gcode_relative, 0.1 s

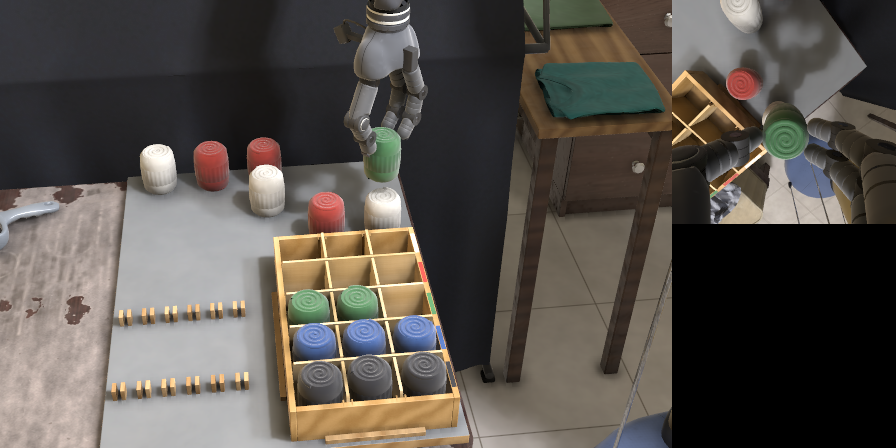R 277 -600 192, 1 -1 -100, -100 5 -1, 46, tips 0 -34 176, 15 34 178, -15 34 178. Camera 1306 68 972, -64 -47 -61, -59 81 -1

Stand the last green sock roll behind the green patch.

G91 G1 X18.6 Y15.5 Z-0.8 A0.0 B0.0 C0.0 S30.8
